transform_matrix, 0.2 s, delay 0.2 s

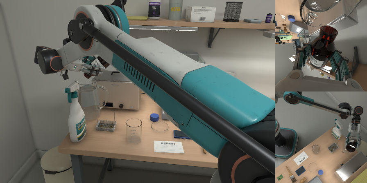R 884 -190 289, -2 -94 -33, 91 -15 38, 69. Camera 12 255 583, 71 -57 -41, -62 -78 2
matrix: 0.412 0.911 -0.021 0.884 0.293 -0.155 -0.943 -0.190 -0.863 0.383 -0.331 0.289; gripper: 0.069

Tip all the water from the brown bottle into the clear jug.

matrix: 0.412 0.911 -0.021 0.884 0.293 -0.154 -0.944 -0.189 -0.863 0.383 -0.330 0.289; gripper: 0.054
